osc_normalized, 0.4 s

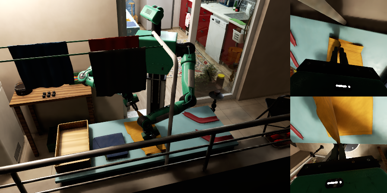R 358 -99 937, -17 35 -92, 37 -84 -39, 4. L 636 98 883, -8 38 -92, 41 -83 -38, 8. Base. Camera 1677 205 2013, -80 -14 -58, -18 98 1

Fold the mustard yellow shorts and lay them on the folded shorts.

[0.088, -0.202, -0.173, 0.069, 0.038, 0.003, 1.00, 0.051, -0.116, -0.085, 0.076, 0.011, 0.009, 0.89, 0.000, 0.000, 0.000]
